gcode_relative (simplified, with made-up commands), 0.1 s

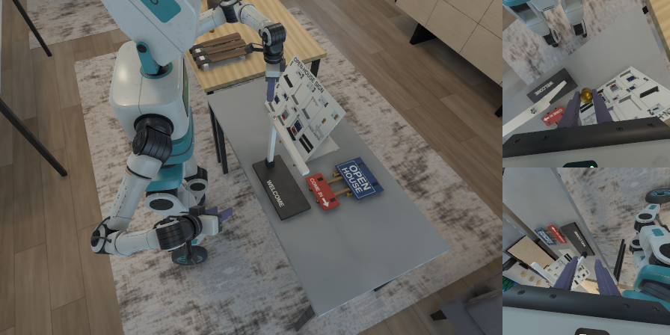R 230 -388 293, 45 54 -71, -89 33 -31, 42. L 452 74 338, 0 2 -100, 15 99 2, 29. Base. Camera 275 -830 1190, 6 55 -83, 99 -11 0

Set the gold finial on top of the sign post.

T2 G91 G1 X-0.3 Y-20.3 Z12.8 A0.1 B0.0 C3.4 S0.9
